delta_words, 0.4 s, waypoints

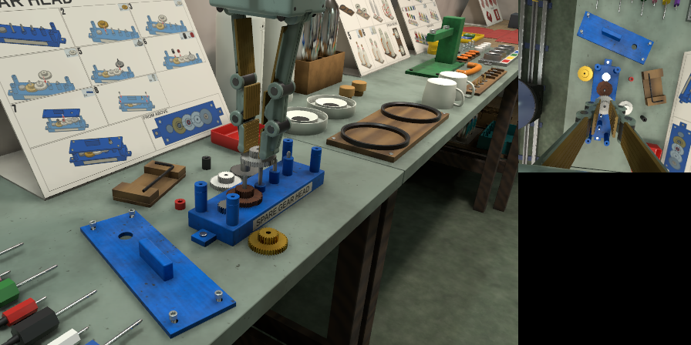R 9 226 598, -1 100 0, -81 -1 59, 21. Base. Camera 331, 2 42 91, 100 -4 0

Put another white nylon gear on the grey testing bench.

R left 55 up 2 away 13 tipright 1 close 7 B500500500
